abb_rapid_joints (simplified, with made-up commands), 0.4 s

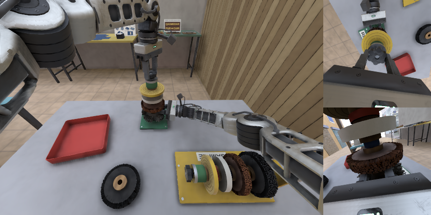R joints 64 12 -103 37 21 57 -127, 577 43 104, 18 98 0, 98 -18 0, 30. L joints 111 -3 -117 35 -56 93 92, 578 46 301, 0 0 -100, -85 53 0, 46. Torso joints 352. Base. Head 0 42. Camera 124 0 512, 75 0 -67, 0 -100 0
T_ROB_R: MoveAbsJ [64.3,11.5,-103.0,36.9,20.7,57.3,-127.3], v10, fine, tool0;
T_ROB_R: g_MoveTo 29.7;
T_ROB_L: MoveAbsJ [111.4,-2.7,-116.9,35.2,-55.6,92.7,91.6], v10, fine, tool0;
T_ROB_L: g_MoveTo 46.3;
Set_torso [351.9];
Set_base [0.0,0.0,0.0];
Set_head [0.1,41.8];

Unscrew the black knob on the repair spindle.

T_ROB_R: MoveAbsJ [64.2,11.6,-103.0,36.9,20.7,57.2,-127.3], v10, fine, tool0;
T_ROB_R: g_MoveTo 0.2;
T_ROB_L: MoveAbsJ [112.5,-3.4,-120.4,34.4,-51.8,92.5,143.4], v40, fine, tool0;
T_ROB_L: g_MoveTo 40.3;
Set_base [0.1,0.0,0.0];
